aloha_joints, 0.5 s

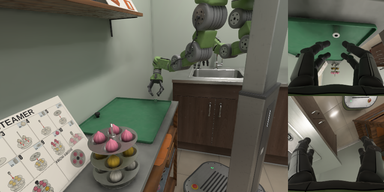R joints 24 -33 93 58 106 163 -8, 410 -343 211, 0 0 -100, 0 100 0, 126, tips 18 -74 147, 18 74 147, -18 74 147, -18 -74 147. L joints -21 22 31 37 81 164 152, 492 139 77, -31 51 -80, -85 -53 0, 29, tips 19 23 146, 18 -23 147, -18 -23 146, -18 22 146. Torso joints 759. Base. Camera -342 1002 490, 70 -63 -33, -68 -73 -5
[-0.364, 0.377, 0.548, 0.643, 1.413, 2.866, 2.653, 0.23, 0.019, 0.023, 0.146, 0.018, -0.023, 0.147, -0.018, -0.023, 0.146, -0.018, 0.022, 0.146, 0.417, -0.578, 1.629, 1.008, 1.854, 2.853, -0.135, 1.00, 0.018, -0.074, 0.147, 0.018, 0.074, 0.147, -0.018, 0.074, 0.147, -0.018, -0.074, 0.147, 0.759, 0.000, 0.000, 0.000]

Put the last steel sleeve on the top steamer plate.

[-0.364, 0.500, 0.236, 0.780, 1.570, 2.705, 2.823, 0.24, 0.019, 0.023, 0.146, 0.018, -0.022, 0.147, -0.018, -0.022, 0.146, -0.018, 0.022, 0.146, 0.418, -0.580, 1.630, 1.010, 1.854, 2.854, -0.135, 1.00, 0.018, -0.074, 0.147, 0.018, 0.074, 0.147, -0.018, 0.074, 0.147, -0.018, -0.074, 0.147, 0.759, 0.000, 0.000, 0.000]
